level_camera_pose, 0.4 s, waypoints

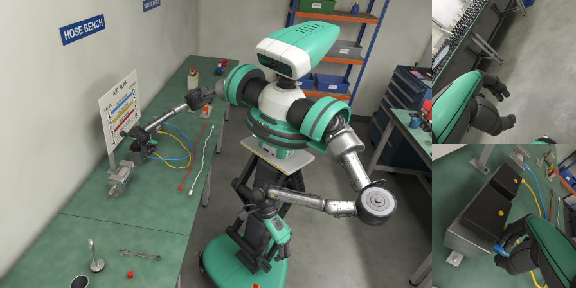R -318 933 1239, -1 100 -6, 19 6 98, 12, tips 15 32 125, 24 61 125, 6 57 125, -10 40 66, -22 39 60. L 244 820 584, 0 100 0, -67 0 74, 32, tips 15 -23 124, 24 -71 125, 6 -71 125, -10 -40 66, -22 -39 59. Base. Camera 992, 4 56 83, 100 -6 0
R420733560499600494519506598012t500500500i500500500m500500500r500500500l500500500 L561705396500600500433500574032t500500500i500500500m500500500r500500500l500500500 B500500500

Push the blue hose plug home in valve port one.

R419733559500600493518507598010i500501500m500493501 Lm500499500l501500500
